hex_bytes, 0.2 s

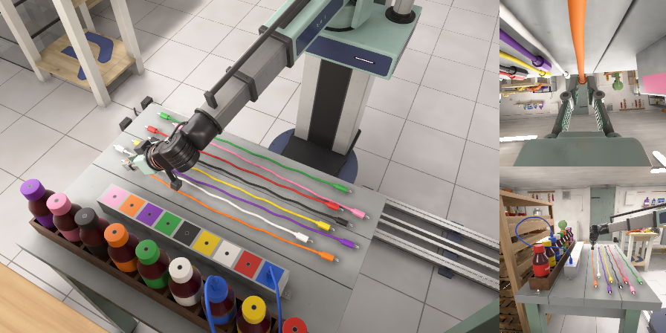R -328 822 634, -71 61 35, -47 -4 -88, 14. Base. Camera 1666, -1 80 60, 100 1 0

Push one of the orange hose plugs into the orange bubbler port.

7628297448619CA9F2FFF800800800
